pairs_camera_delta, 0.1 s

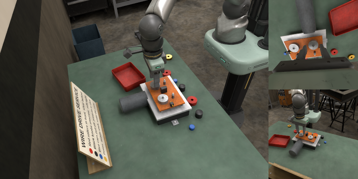R 79 -39 779, 12 69 71, -23 -68 70, 46. Camera 648, -12 -69 -71

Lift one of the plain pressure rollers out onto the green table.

position x=+1 y=+13 z=+13 rotation rx=+0.0 ry=-0.2 rz=+0.1
